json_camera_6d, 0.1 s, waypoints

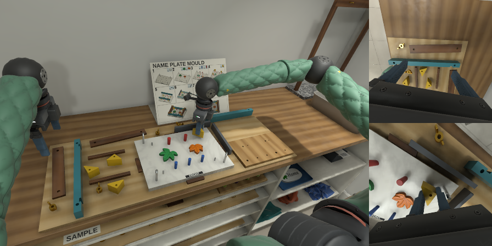R 67 30 931, -9 79 61, 39 -53 75, 28. L -414 47 643, -9 79 61, -20 -61 77, 110. Camera 647, 9 -79 -60
{"right": {"position": [0.067, 0.030, 0.931], "rotation": [-0.916, -0.304, 0.260, 0.390, -0.535, 0.749], "gripper": 0.028}, "left": {"position": [-0.414, 0.047, 0.643], "rotation": [-0.976, 0.052, -0.214, -0.200, -0.612, 0.765], "gripper": 0.110}}

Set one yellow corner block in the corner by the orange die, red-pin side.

{"right": {"position": [0.067, 0.031, 0.932], "rotation": [-0.917, -0.296, 0.266, 0.390, -0.533, 0.751], "gripper": 0.000}, "left": {"position": [-0.413, 0.047, 0.643], "rotation": [-0.976, 0.052, -0.213, -0.200, -0.612, 0.765], "gripper": 0.110}}
